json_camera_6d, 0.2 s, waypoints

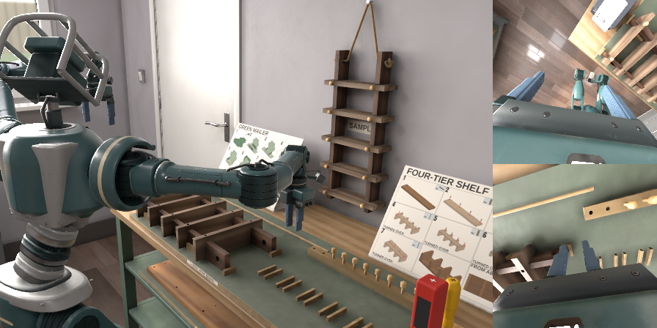R 140 178 1280, 0 96 28, 61 23 -76, 28. L -526 -158 1553, 0 96 28, 88 14 -46, 110. Base. Camera 643, 0 -96 -28
{"right": {"position": [0.140, 0.178, 1.280], "rotation": [0.791, -0.171, 0.588, 0.612, 0.226, -0.758], "gripper": 0.028}, "left": {"position": [-0.526, -0.158, 1.553], "rotation": [0.476, -0.247, 0.844, 0.880, 0.135, -0.456], "gripper": 0.110}, "base": [0.000, 0.000, 0.000]}

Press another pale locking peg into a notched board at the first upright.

{"right": {"position": [0.187, 0.188, 1.253], "rotation": [0.791, -0.174, 0.587, 0.612, 0.222, -0.759], "gripper": 0.028}, "left": {"position": [-0.526, -0.158, 1.553], "rotation": [0.476, -0.246, 0.844, 0.880, 0.136, -0.456], "gripper": 0.110}, "base": [0.000, 0.000, 0.000]}
